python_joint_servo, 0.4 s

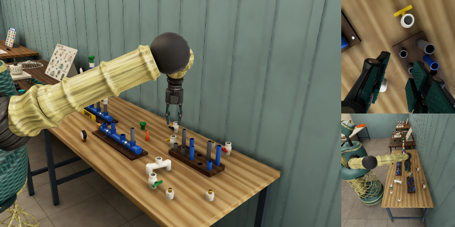R joints 128 45 43 99 -66 -69 4, 765 -313 191, 0 1 -100, 58 -82 0, 37. Torso joints 539. Base. Camera -258 -1084 720, 74 57 -36, 62 -78 3
arm.servo_j([2.225, 0.789, 0.747, 1.736, -1.154, -1.204, 0.066])
arm.gripper.move(0.037)
torso.move(0.539)
base.move(0.000, 0.000, 0.000)

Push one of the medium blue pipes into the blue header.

arm.servo_j([2.112, 0.815, 0.784, 1.567, -1.188, -1.223, -0.434])
